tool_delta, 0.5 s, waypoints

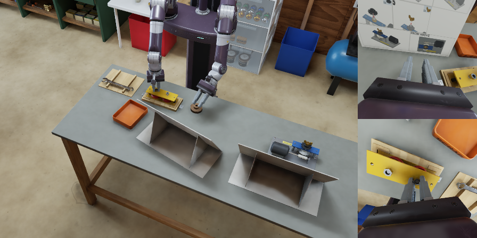R -116 1371 1402, 0 100 -1, -99 0 -13, 16. L 110 1333 1252, -53 56 -64, -77 0 63, 28. Base. Camera 1452, 1 76 65, 100 -1 0

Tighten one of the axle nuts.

R501500499500500500511 L500500500 B500500500
